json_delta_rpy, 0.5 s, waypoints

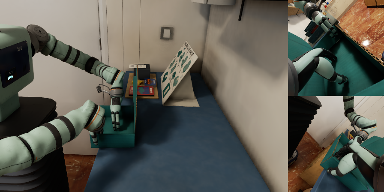R 402 -106 899, 0 11 -99, 0 99 11, 33, tips 12 17 104, 17 62 106, 3 63 105. L 447 36 875, 1 -1 -100, -19 98 -1, 61, tips 13 -3 105, 17 -77 105, 4 -77 105. Base. Camera 578 -764 1382, -1 91 -42, 100 2 2

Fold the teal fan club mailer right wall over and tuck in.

{"right": {"position": {"x": 3.6, "y": -0.8, "z": -17.4}, "rotation": {"roll": -17.9, "pitch": 0.3, "yaw": 1.7}, "grip": 0.39, "thumb": {"thumb_x": 0.1, "thumb_y": -0.1, "thumb_z": 0.0}, "index": {"index_x": 0.0, "index_y": -1.8, "index_z": -1.0}, "middle": {"middle_x": 0.0, "middle_y": -2.3, "middle_z": 0.5}}, "left": {"position": {"x": -1.5, "y": 1.2, "z": -12.8}, "rotation": {"roll": 0.8, "pitch": 0.6, "yaw": -0.5}, "grip": 0.82, "thumb": {"thumb_x": -5.0, "thumb_y": 2.3, "thumb_z": -1.0}, "index": {"index_x": -0.1, "index_y": 0.8, "index_z": 0.2}, "middle": {"middle_x": 1.5, "middle_y": -5.6, "middle_z": 1.8}}, "base": {"forward": 0.0, "left": -0.2, "turn_left": 0.0}}
